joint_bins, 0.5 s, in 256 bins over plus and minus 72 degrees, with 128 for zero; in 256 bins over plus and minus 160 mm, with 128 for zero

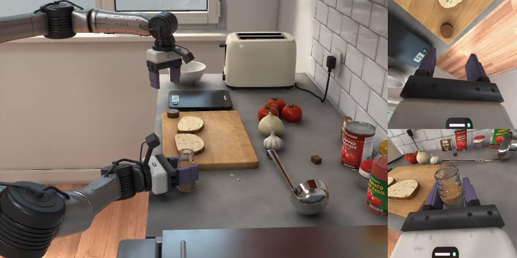R joints 65 23 -96 87 -35 -56 -70, 666 -31 965, 97 25 0, 25 -97 0, 42. L joints 90 44 -90 67 -90 89 143, 643 373 1049, 1 0 -100, -87 -49 -1, 63. Torso joints 367. Base. Camera 540 -1011 1516, 13 90 -41, 99 -14 0

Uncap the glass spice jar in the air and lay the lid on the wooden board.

128 128 128 128 128 128 128 87 131 132 129 136 129 131 131 254 128 128 128 128
